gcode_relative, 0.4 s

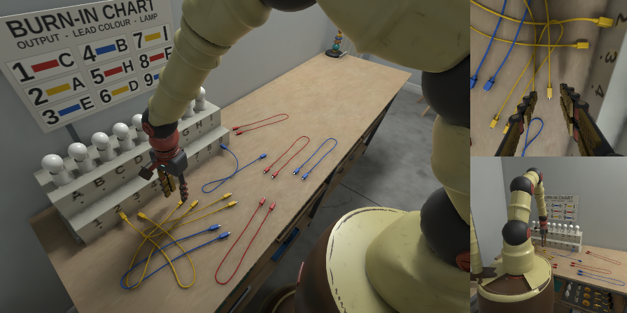R 623 -55 78, 1 0 -100, 100 -9 1, 44. Base. Camera 279 290 688, 28 -66 -70, -91 -41 2

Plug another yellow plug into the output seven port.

G91 G1 X1.7 Y-2.3 Z-21.1 A0.0 B0.0 C-1.3 S21.7
